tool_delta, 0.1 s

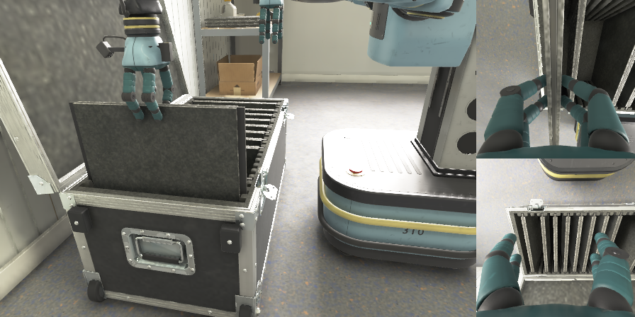R 97 87 1033, 0 100 0, -22 0 -98, 112, tips 19 -66 131, 19 66 131, -19 66 131, -19 -66 131. L -166 175 582, -1 100 -7, 22 7 97, 11, tips 19 13 129, 19 -15 130, -19 -15 130, -19 13 130. Camera 642, -1 43 90, 100 3 0

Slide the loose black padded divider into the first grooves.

R500500500500500500500i500500500 L500499500501500501489t500476487i500540471m500539471r500462472
